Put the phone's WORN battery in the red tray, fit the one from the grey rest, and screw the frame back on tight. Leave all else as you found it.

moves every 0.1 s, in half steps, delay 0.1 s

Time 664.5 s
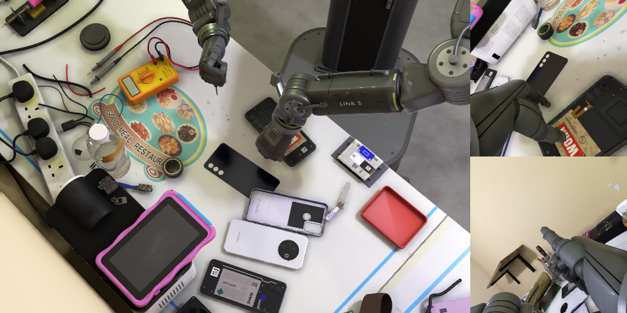C567 R494789411571489431430485430000t559578567i520536549m505535543r490534539l476531540e447766514 L515839399523596518575471559045t513498606i512419606m505463563r492466555l482467550e592758398

Lt500508498i500494498
hold
hold
Lt500495501i500506499
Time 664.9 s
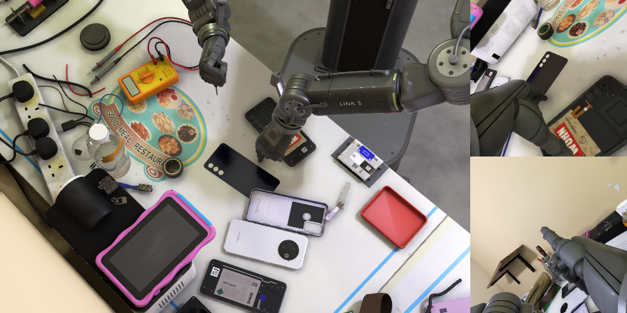C567 R494789411571489431430485430000t559578567i520536549m505535543r490534539l476531540e447766514 L515839399523596518575471559059t513510603i513413605m505463563r492466555l482467550e592758398

Lt500491500i500512493
Lt500489495i500513490
Lt500487488i500511488
Lt500489488i500510493
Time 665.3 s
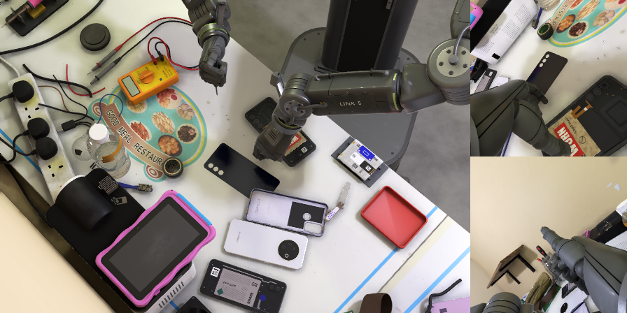C567 R494789411571489431430485430000t559578567i520536549m505535543r490534539l476531540e447766514 L515839399523596518575471559041t513499602i513428597m505463563r492466555l482467550e592758398

Lt501489491i501510496
Lt501489496i501509499
Lt501491499i502511500
Lt501489500i501505500
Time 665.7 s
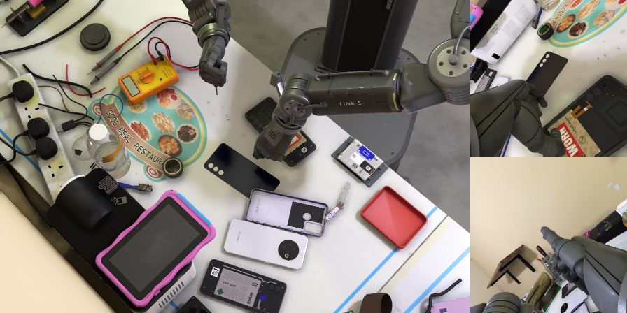C567 R494789411571489431430485430000t559578567i520536549m505535543r490534539l476531540e447766514 L515839399523596518575471559020t514484591i514440591m505463563r492466555l482467550e592758398

Lt501493500i501505500
Lt500494500i500503500
Lt500500499i500503499
Lt500495496i501511495m500500498r499500499l500500499
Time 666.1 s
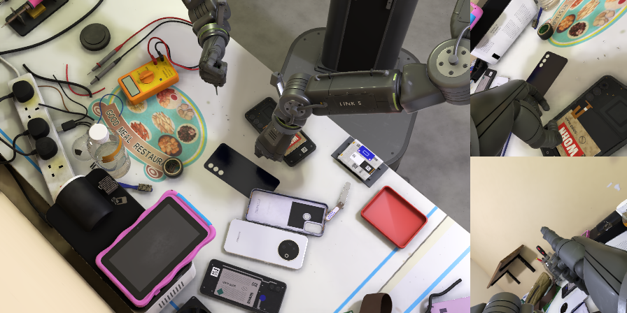C567 R494789411571489431430485430000t559578567i520536549m505535543r490534539l476531540e447766514 L515839399523596518575471559008t514475591i515447592m505463562r492466555l482467550e592758398

Lt500500499i500501500m501500500r500500501l500500501
Lt500497499i500503499m501500500r499500500l501500500
Lt500501502i499495502m500500501r500500501
hold
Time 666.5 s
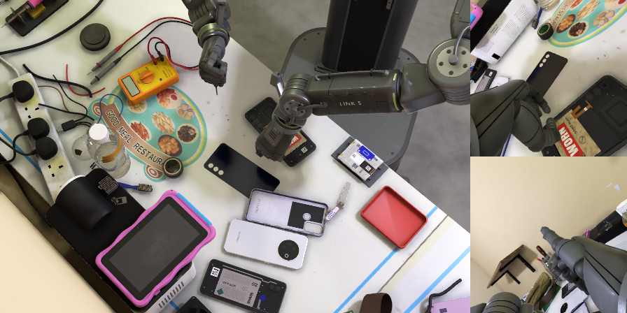C567 R494789411571489431430485430000t559578567i520536549m505535543r490534539l476531540e447766514 L515839399523596518575471559003t514473589i515451590m506463562r491466555l482467550e592758398

Lt500501501
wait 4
L503500501
hold
hold
hold
L504506500
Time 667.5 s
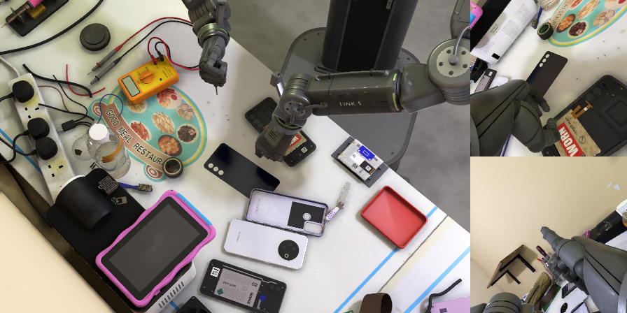C567 R494789411571489431430485430000t559578567i520536549m505535543r490534539l476531540e447766514 L515839399523596518575471559006t514474590i515448591m505463562r492466556l483467550e592759398

L504514500
L504520500
L504520500
L504520500
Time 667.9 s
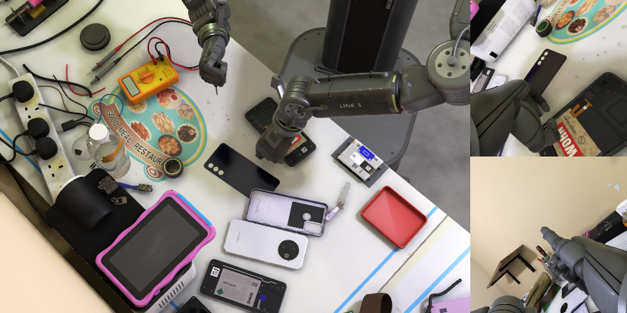C567 R494789411571489431430485430000t559578567i520536549m505535543r490534539l476531540e447766514 L515842398523596518575471559006t514474590i515448591m505463562r492466556l483467550e592761398

L504520500
L504518500
L504514500498498501500e495504504
L503510501
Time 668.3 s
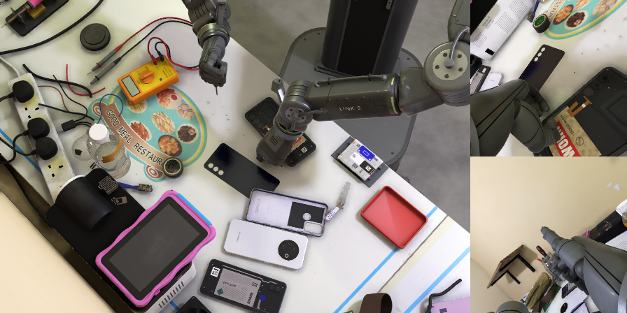C567 R494789411571490431430485430000t559578567i520536549m505535543r490534539l476531540e447766514 L516845398523596518575471559006t514474590i515448591m505463562r492466556l483467550e591762399

L503508501
L503506501500500500500
Li500500501
R502500499 L503506501
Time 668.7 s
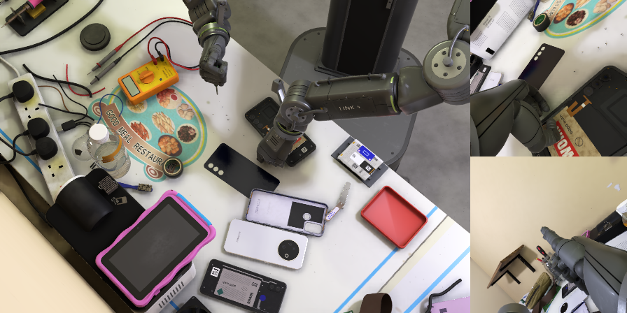C567 R495789411571489431430485430000t559578567i520536549m505535543r490534539l476531540e447765514 L516845398522596518575471560006t514474590i515448591m505463562r492466556l483467550e591762399

Lt500499501
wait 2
L503508503t500495501i500505501
hold
Li501505500
Lt501497500i501506499
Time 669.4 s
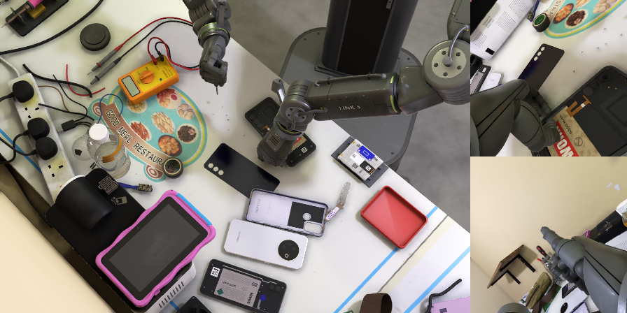C567 R495789412571489431430485430000t559578567i520536549m505535543r490534539l476531540e447766514 L516845399523596518575471560003t514473590i515452593m505463562r492466556l483467550e591762399

Li500501499
Lt501499500
Lt501497499i501505497r500500499
Lt502491497i502510494m500500498r500500498l500500498
Lt502485493i503515490m500500497r500500497
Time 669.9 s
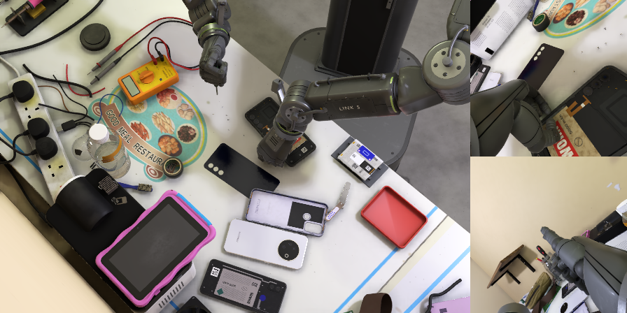C567 R495789411571489431430485430000t559578567i520536549m505535543r490534539l476531540e447766514 L516846398523596518575471560003t514474589i516453592m505463562r492466555l483467550e591762399

Lt502485493i503516489l500500498
Lt502486494m500500497r500500498l500500498
Li503514490r500500498
L505506502497500503500i503515489m500500497r500500498l501500498
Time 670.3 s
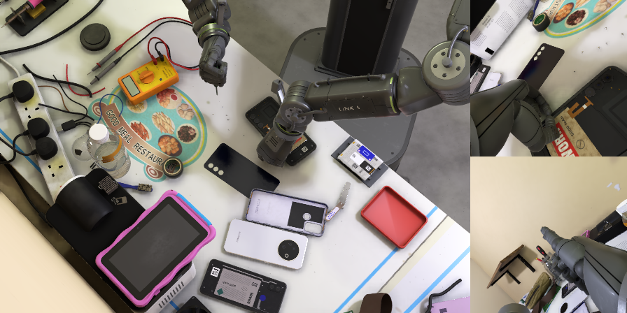C567 R495789411571489431430485430000t559578567i520536549m505535543r490534539l476531540e447766514 L516846398522596518575471560000t514470588i516456591m506463558r492466552l482467547e591762399

L505506502491500510500t502486493r500500498
L505506502486500519500
L505506502483500522500t502485493m500500498r500500498l500500498
L506506504481500523500
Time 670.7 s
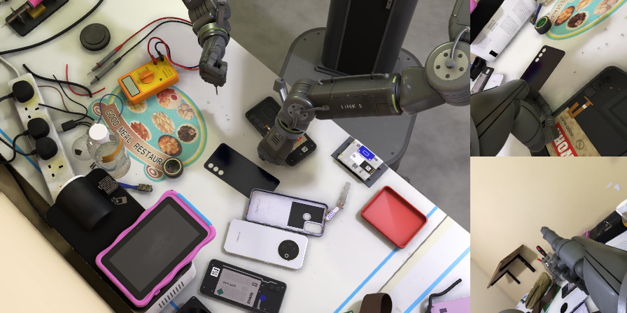C567 R495789411571489431430485430000t559578567i520536549m505535543r490534539l476531540e447766514 L515846398516598512576480561000t514470588i516457591m506463556r492467550l483467545e594763398

L506506504481500523500
L506506504480500526500i503515489m500499498r500499499l500499499
L506506504480500526500
L506506504480500526500e529532503
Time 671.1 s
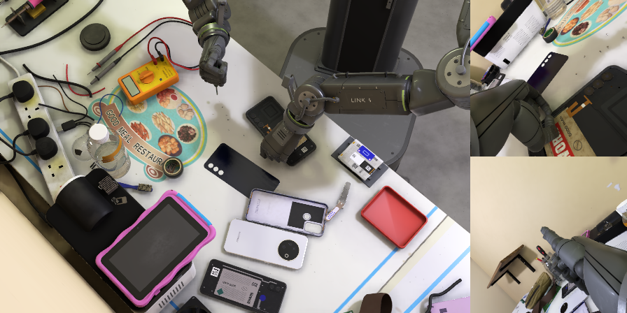C567 R495789411571489431430485430000t559578567i520536549m505535543r490534539l476531540e447766514 L515845398502600501578498563000t514469588i516457591m506463554r492466548l482466543e600767398

L506506504482500525500
L505508502484502520500r499499499l500499500
L505508502490500513500
hold
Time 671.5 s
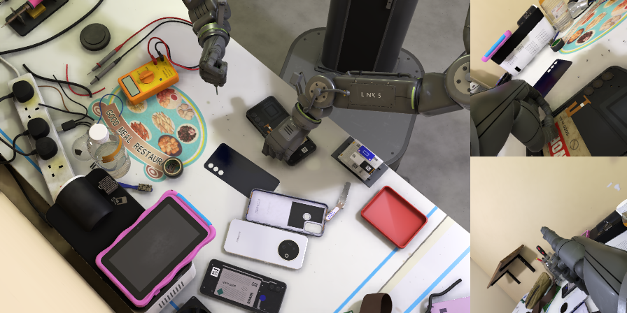C567 R495789411571489431430485430000t559578567i520536549m505535543r490534539l476531540e447766514 L515845398489599492577514562000t514469588i516457592m506462553r492465547l482465543e604771398

hold
L503510501
hold
Lt503484493i504518485r500499500
L503504501t504481490i505521481
L503500501t503485492i504517486
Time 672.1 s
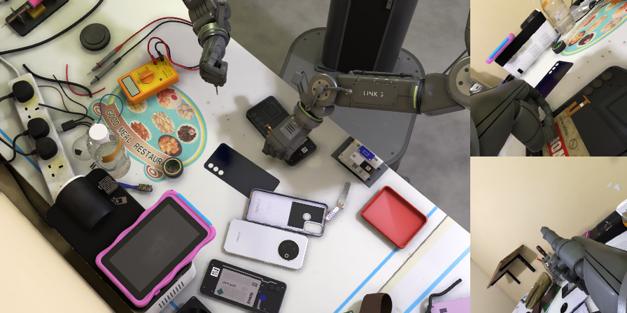C567 R495789411571489431430485430000t559578567i520536549m505535543r490534539l476531540e447766514 L515845398488599491577515562000t514469588i516456592m506462553r491464547l482465543e604771398

L502498499t501495498i501507496
L499498498t500501500i500499500r500501500
L498498496t500502500
L498498494t500502500i500498500
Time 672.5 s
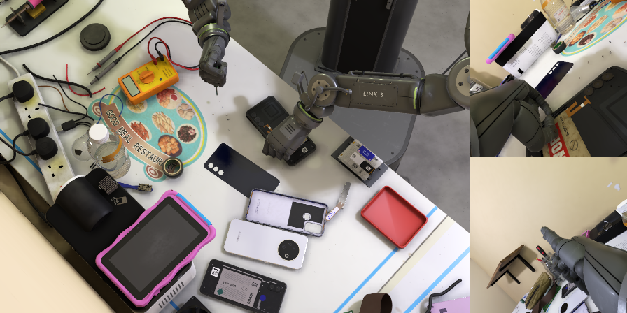C567 R495789411571489431430485430000t559578567i520536549m505535543r490534539l476531540e447766514 L515845398488599490577515562000t514470588i516455592m506462553r491465548l482465543e604771398

L496498495t500502500i500498500
L497496497t500506501i500493500m500500501r500500501l500501501
L497496499t500508502i499492500m500501505r500500503l500501503
L500494500t500508502i499494499m500500505r500501503
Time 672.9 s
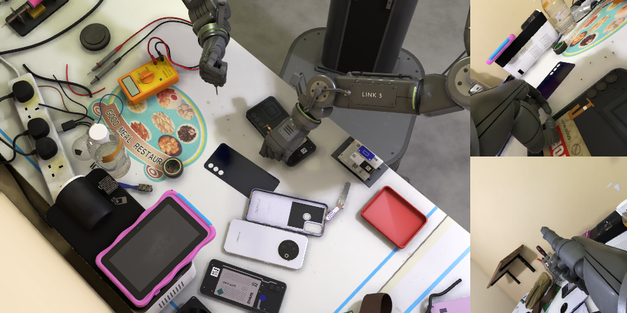C567 R495789411571489431430485430000t559578567i520536549m505535543r490534539l476531540e447766514 L514844397488599490577516562007t514476589i516449592m506463555r492465549l482466544e603771398

L503492501t500506502m500500505r500501505l501502503
L503488501t500509501i499495499m500500505l501501504
L503484503504500494500t500510500i499490500r500500503
L506480504509500490500t500505500r500500502
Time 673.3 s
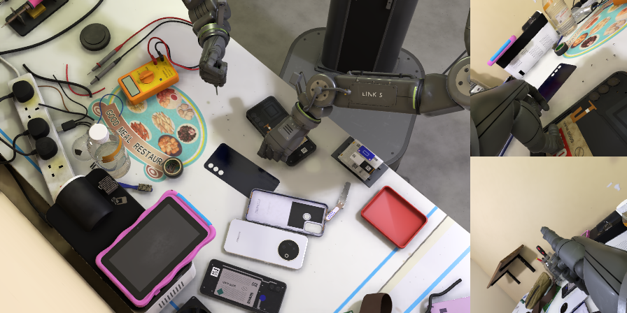C567 R495789411571489431430485430000t559578567i520536549m505535543r490534539l476531540e447766514 L514843397488599491577515562021t514486590i514442591m506463561r492466554l482467549e603770398

L507476506513502484500t499500500l500500501
L507474506515502483500t500497500r500500501
L506482504512500486500
L503490503
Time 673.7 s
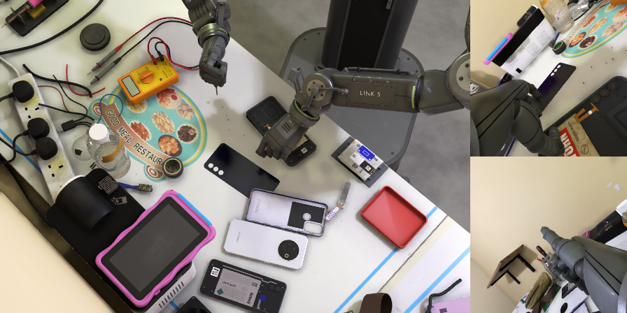C567 R495789411571489431430485430000t559578567i520536549m505535543r490534539l476531540e447766514 L515839398497600498578503562023t513485590i514437591m506463562r492466555l482467550e602764396

Le493488499
hold
hold
L503498501
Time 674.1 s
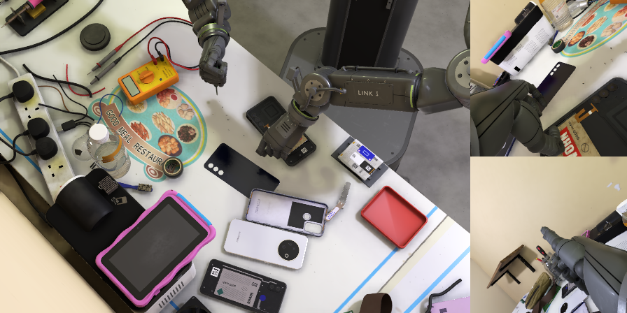C567 R495789411571489431430485430000t559578567i520536549m505535543r490534539l476531540e447766514 L515839398499600499578501563023t514485590i514437591m506463562r492466555l482467550e601762396

L516490513t499506501i499494500
L542478532t499511506i499488506
L551474539498500501500t499513510i499485512
L538480529t500515512i500486512
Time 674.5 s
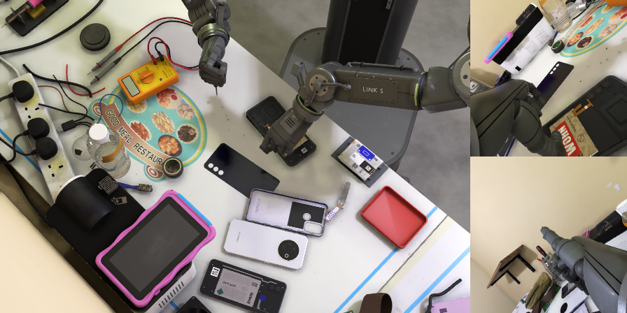C567 R494789411571489431430485430000t559578567i520536549m505535543r490534539l476531540e447766514 L520836402499600499578502563039t513495597i512424599m506463562r492466555l482467550e605761395

Lt501515507i500489506
Li501493500
Lt499505499i500496499
Lt499502499
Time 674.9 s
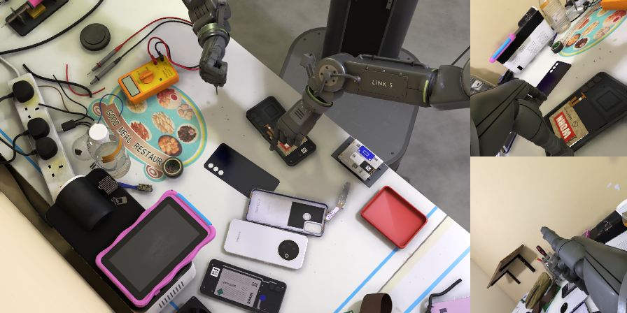C567 R494789411571489431430485430000t559578567i520536549m505535543r490534539l476531540e447766514 L522835403499600498578502563059t513509604i513414605m506463562r492466555l482467550e607761394

hold
hold
Li501500500m500500502
Li502500500m499499515r500501508l501501503
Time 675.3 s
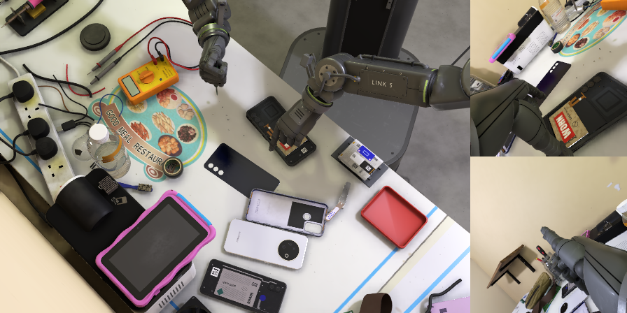C567 R495789411571489431430485430000t559578567i520536549m505535543r490534539l476531540e447766514 L522835403499600499578502563061t512510603i513411604m506463562r492466555l482467550e607761394

Li504500500m498483534r499494530l501501517
Li504499500m498463538r497468545l498485536
Lm499455526r498447535l494455535
Li501500500r499457516l492448517
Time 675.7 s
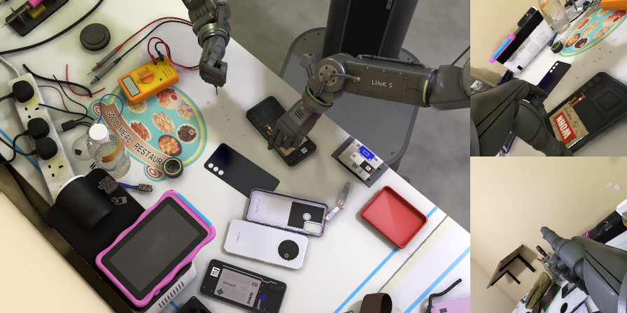C567 R495789411571489431430485430000t559578567i520536549m505535543r490534539l476531540e447766514 L522835403499600499578502563078t512510603i517410604m503430605r489438602l480452588e607761394

Lm500480500r500473501l496465500
Lr500488498l500485495
Lm500495499
Ll501497499
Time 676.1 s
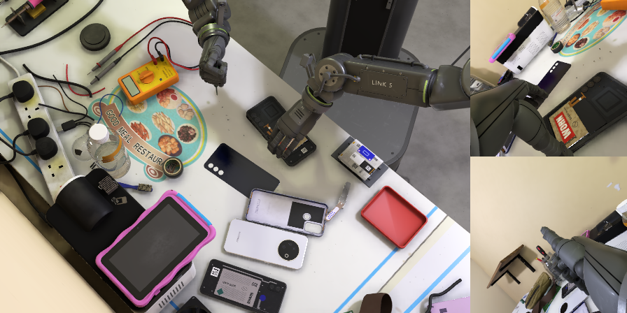C567 R495789411571489431430485430000t559578567i520536549m505535543r490534539l476531540e447766514 L522835403499600499578502563081t512511603i517411604m503411605r489411602l477415587e607761394

Ll500498499
Ll500498499
L503504501501502502500
L503520501501506502500
L504534500501508502500
L503536501501506502500e498518505
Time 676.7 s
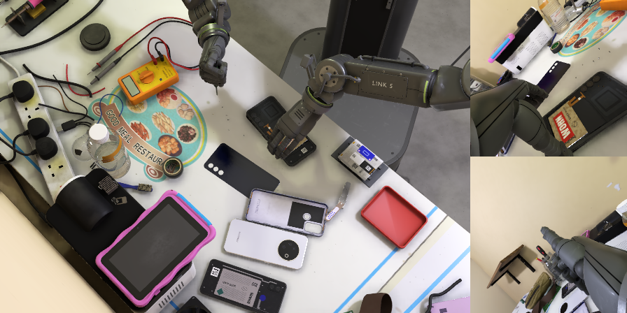C567 R495789411571489431430485430000t559578567i520536549m505535543r490534539l476531540e447766514 L522837403498600499579502561081t512510603i517411604m503411605r489410602l477412586e607763395

L503530503e498516505
L503522501e495510504
L503514501
L503508501
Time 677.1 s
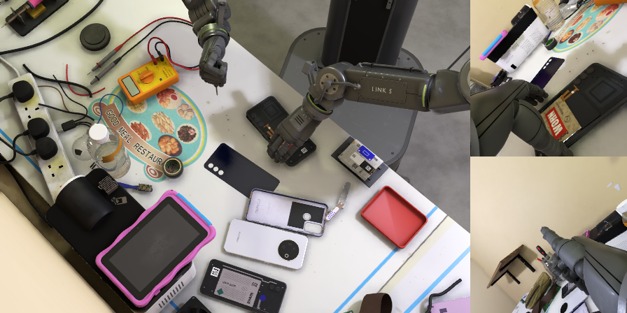C567 R495789411571489431430485430000t559578567i520536549m505535543r490534539l476531540e447766514 L522842403497600499580502560081t512510603i517411604m503411605r489410602l477412586e607765395

hold
hold
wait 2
Lt500498501i500501501m500501500r500502500
Lt500490501i500509501m500507500r500507500l500504502
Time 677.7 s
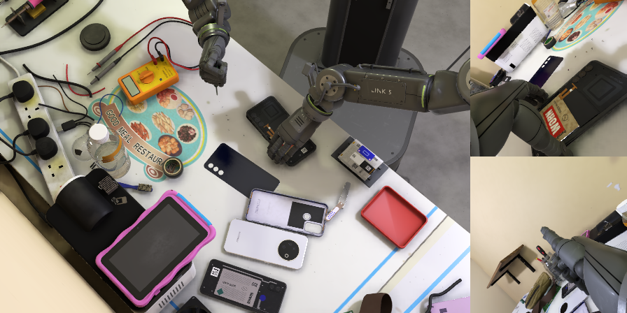C567 R495789411571489431430485430000t559578567i520536549m505535543r490534539l476531540e447766514 L522843403497600499580503560081t512510603i517411604m503411605r489410602l477412586e607766396

Lt500490501m500511500r500507500l500508504
Lm500506500r500506500
Lt500498501m500501501r500506500
Lt500492501i500504501m500501500r500507500l500504502
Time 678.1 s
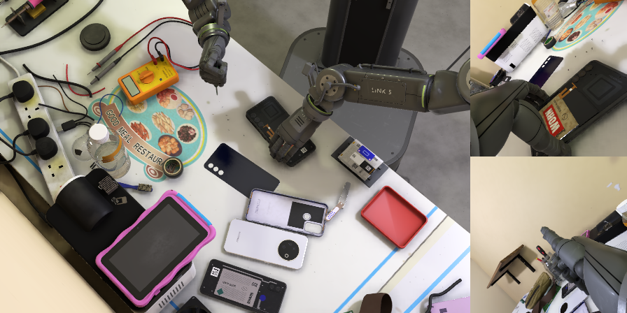C567 R495789411571489431430485430000t559578567i520536549m505535543r490534539l476531540e447766514 L522843403497600499580502560075t513505604i517418605m503417605r489417602l477420589e607765396

Lt500486502i500506502m500503501r500502501
Lt500482501i500508501m500504500r500502501l500502501
Lt499484501i500508501
Lr501502500
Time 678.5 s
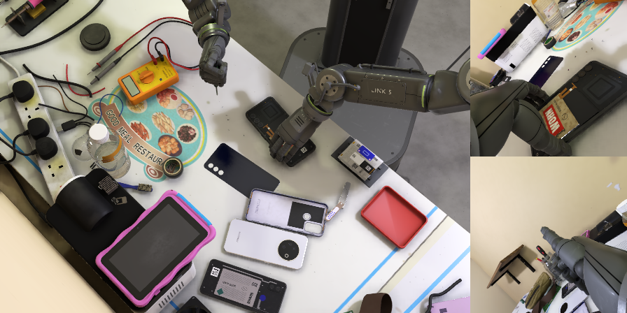C567 R495789411571489431430485430000t559578567i520536549m505535543r490534539l476531540e447766514 L522843403497600499580502560073t513504604i517418605m503418605r489418602l477423591e607765396

hold
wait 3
L501496502
L501494502
L501490502
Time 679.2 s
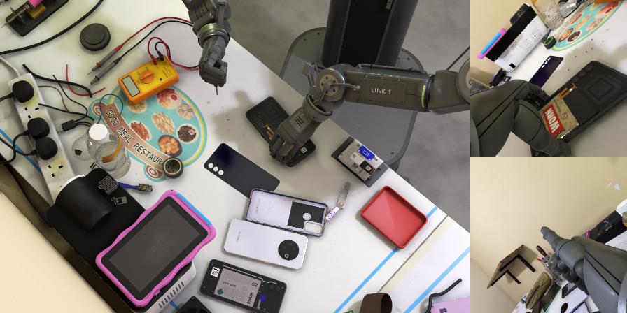C567 R495789411571489431430485430000t559578567i520536549m505535543r490534539l476531540e447766514 L522843404497600499580502560073t512504604i517418605m503418605r490418602l477423591e607765396

L503488501
L503484501
L503482501
L503484501
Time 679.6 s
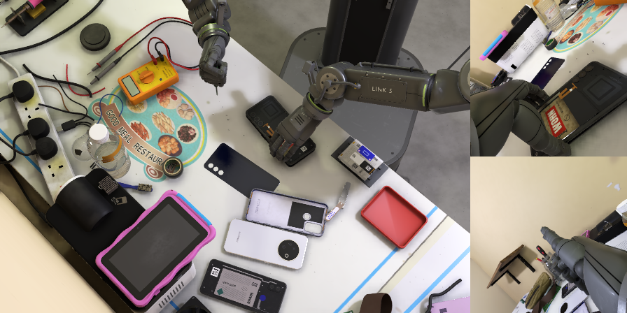C567 R495789411571489431430485430000t559578567i520536549m505535543r490534539l476531540e447766514 L522841404497600499580503560073t512504604i517418605m503418605r490418602l477423591e607764395

hold
hold
hold
L479500537
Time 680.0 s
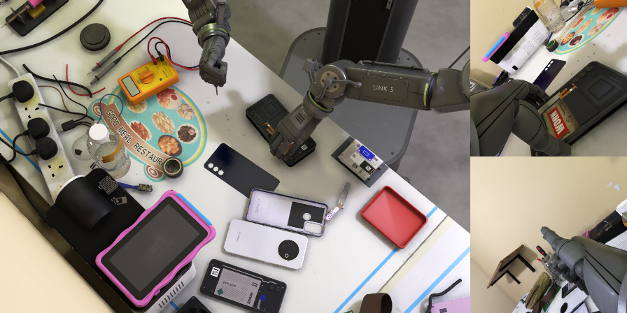C567 R495789411571489431430485430000t559578567i520536549m505535543r490534539l476531540e447766514 L522839404497600499580503560073t512504604i517418605m503418605r490418602l477423591e607763395

L455502573499498498500e437522520
L437502602499496498500e412530533
L433502608499494498500e407534541
L438502604e415538546
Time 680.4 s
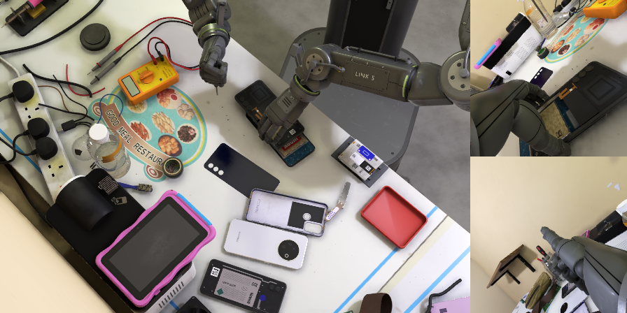C567 R494789411571489431430485430000t559578567i520536549m505535543r490534539l476531540e447766514 L513840418499600499579502561073t512504604i517418605m503418605r490418602l477423591e595768399

L444504595497496499500e433554552
L456506575e454560552
L468510557e474560548
L482514534e492548534
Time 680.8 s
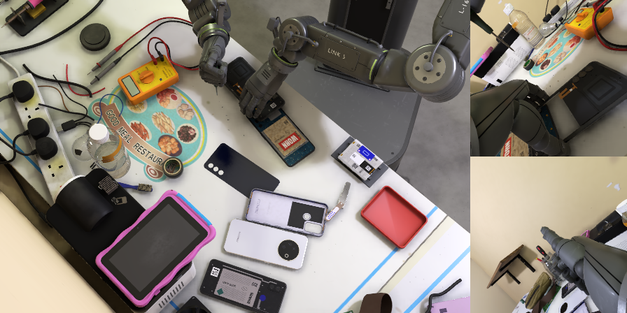C567 R495789411571489431430485430000t559578567i520536549m505535543r490534539l476531540e447766514 L505841432500600498578502563073t512504604i517418605m503418605r490418602l477423591e586777408

L494514516e502536521
L500510504
hold
hold
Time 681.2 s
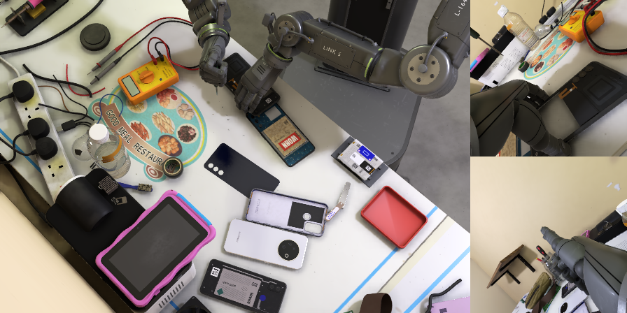C567 R495789411571490431430485430000t559578567i520536549m505535543r490534539l476531540e447766514 L503843434499600498578502563073t512504604i517418605m503418605r490418602l477423591e586782411

hold
Lt500492501i500504501m500502500r500501500
Lt501500500i500500501m501500500r500500501
Lt500501500i500499500m500499500r500499500l500499500
Lt500502500i500499500m500498500r500498500l500498499
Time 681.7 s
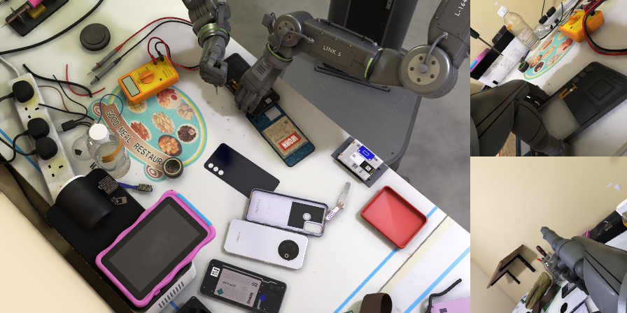C567 R495789411571489431430485430000t559578567i520536549m505535543r490534539l476531540e447766514 L503843434499600498578502563076t513505604i517417605m504417605r490417602l477423591e586782411

Lt500502500i500498500m500497500r500497500l500497499
Lt500502500i500497500m500496500r500497500l500496499
Lt500507499i500495499m500493501r500494500l500493497
Lm500493500l500493497
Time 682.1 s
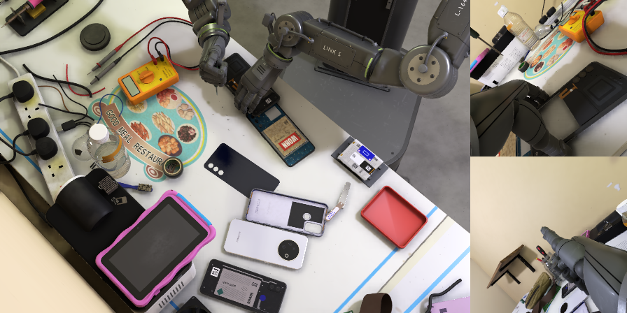C567 R495789411571489431430485430000t559578567i520536549m505535543r490534539l476531540e447766514 L503843434499600498578502563081t512508604i518413605m503413605r490412602l477419590e586782411

Lr500497500l500493497
Lt500501500m500497500l500495497
Lt500499501m500499500
Lr500501500
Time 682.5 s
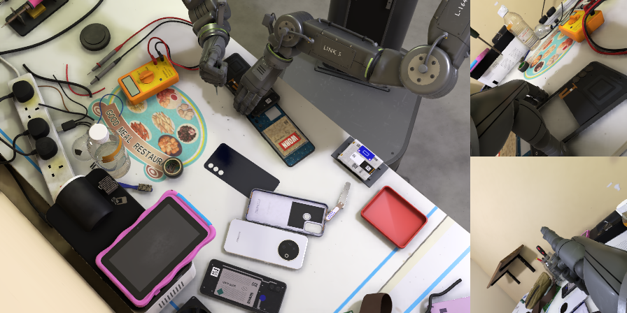C567 R495789411571489431430485430000t559578567i520536549m505535543r490534539l476531540e447766514 L503843434499600498578502563081t512512603i518411604m503407605r490409602l477412586e586782411

Lm500501500
Lt500498501
Lm500502500
Lm500503500
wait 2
L503492501t501498501m499502501
L504484498e509506501
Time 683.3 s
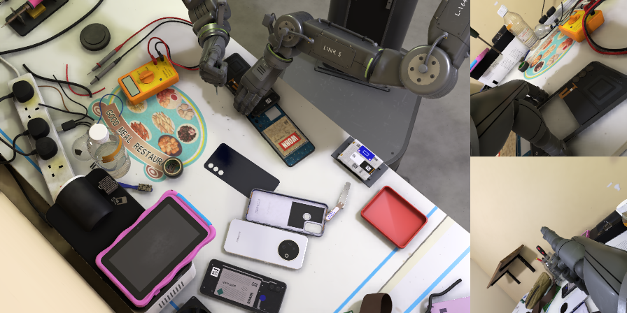C567 R495789411571489431430485430000t559578567i520536549m505535543r490534539l476531540e447766514 L503843434499600498578502563081t513511603i518411604m503410605r490410602l477412585e586782411

L510472487t500499500m500501500e522508495
R510500502 L520464474t500501500e526490480
R541514505494500496500 L530464457m501499500e535474466
R577530509490500491500 L540470440502500499500m500499500
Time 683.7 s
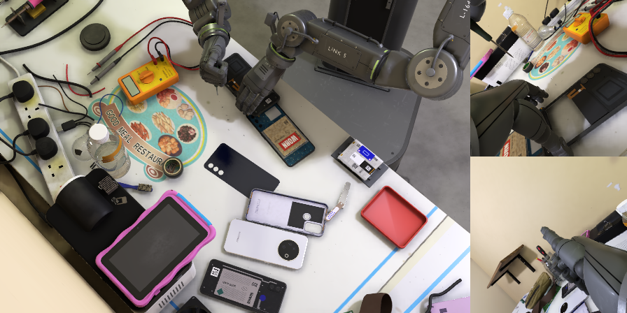C567 R496790412571489431430485430000t559578567i520536549m505535543r490534539l476531540e448767513 L506838430499600498578502562081t513510603i518411604m503411605r490410602l477412585e590781408

R602542511486500488500 L550482423
R609546511485500489500 L557490409
R595548510487500490500 L561496403502500499500
R576550509 L560498405
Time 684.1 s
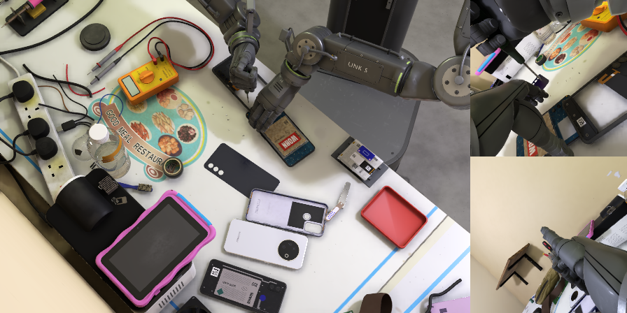C567 R513797413570478432429484432000t559578567i520536549m505535543r490534539l476531540e455784508 L515836415500600499578501563081t513510603i518411604m503410605r490410602l477412585e602776401

R555554507497500497500 L544498434
R542552506 L523498467
R528536504
L502500499500500500500
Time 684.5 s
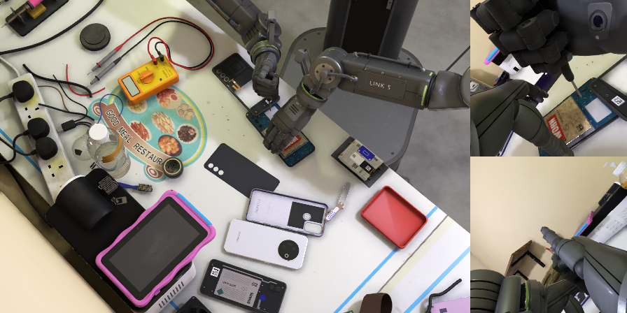C567 R521806414569476432428484432000t559578567i520536549m505535543r490534539l476531540e461792506 L520836406500600500578500562081t513510603i518411604m503410605r490410602l477412585e609774399

L502500499
hold
R501500502
hold
Lm500501500l500501501
